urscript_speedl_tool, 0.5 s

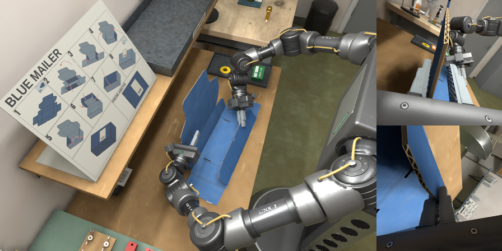R 242 1023 760, 7 52 -85, 68 -65 -34, 3. L 20 925 643, 37 -4 93, 89 -28 -36, 26. Base. Camera 1073, 0 80 59, 100 0 0

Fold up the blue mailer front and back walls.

speedl(in_tool([-0.001, 0.036, 0.002, 0.47, 0.02, -0.49]), a=5) # right
rq_move(255) # right
speedl(in_tool([-0.013, 0.038, -0.003, -0.16, -0.08, 0.57]), a=5) # left
rq_move(254) # left
set_base([0.000, 0.000, 0.000])
